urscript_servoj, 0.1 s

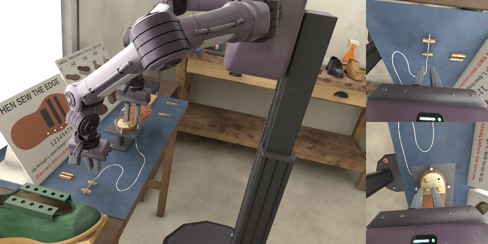R joints 85 -5 -112 78 -68 0 -96, 420 79 135, 0 0 -100, 100 -1 0, 22. L joints 79 56 -120 84 -40 15 29, 458 297 60, 0 -34 -94, 100 -1 0, 14. Torso joints 861. Base. Camera 109 1043 646, 12 -89 -44, -97 -20 14
servoj([1.4884, -0.0816, -1.9614, 1.3617, -1.1796, -0.0074, -1.6752]) # right
rq_move(203) # right
servoj([1.3723, 0.9839, -2.0956, 1.4594, -0.7054, 0.2640, 0.5003]) # left
rq_move(222) # left
set_torso([0.861])
set_base([0.000, 0.000, 0.0000])

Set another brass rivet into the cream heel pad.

servoj([1.5347, 0.0071, -1.9389, 1.4583, -1.2013, 0.0002, -1.6750]) # right
servoj([1.3727, 0.9840, -2.0954, 1.4620, -0.7057, 0.2612, 0.5019]) # left
set_base([0.000, 0.000, -0.0003])
